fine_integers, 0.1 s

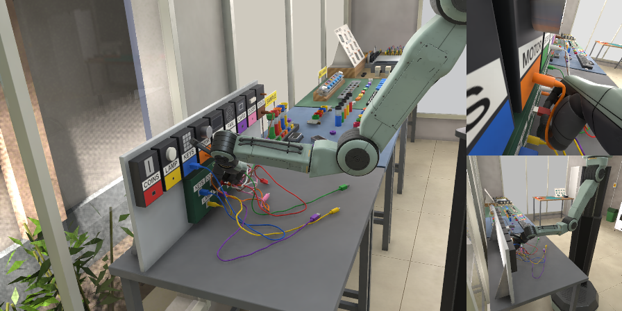R 521 -467 952, 29 -35 -89, -76 -65 0, 2, tips 20 41 127, 24 70 131, 8 54 75, -13 51 67. Base. Camera 825 767 1550, -26 -89 -36, -95 31 -8
52074,-46711,95177,26107,-12090,6217,155,2034,4112,12726,2428,6955,13084,806,5399,7549,-1337,5134,6718,0,0,0

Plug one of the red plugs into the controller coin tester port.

52430,-46994,95176,26017,-12042,6362,0,2507,6204,11627,2868,4840,11728,808,5358,7571,-1335,5050,6767,7,1,1
